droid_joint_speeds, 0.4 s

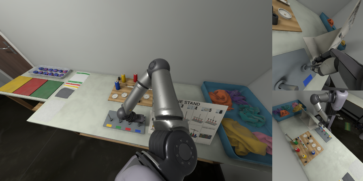R joints 116 46 21 129 87 76 17, 275 -260 82, 0 0 -100, -59 -81 0, 1, tips 12 30 104, 19 44 105, 5 44 104, -8 34 51. Torso joints 826. Base. Head -45 49. Camera 106 -57 716, 46 -47 -75, -71 -70 0

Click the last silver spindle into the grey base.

[0.09, 0.03, -0.01, 0.04, 0.04, 0.04, -0.02, 1.00, 0.000, 0.000, 0.000, 0.000, 0.000, 0.000, 0.000, 0.000, 0.000, 0.000, 0.000, 0.000, 0.000, 0.000, 0.000, 0.000, 0.00, 0.00]
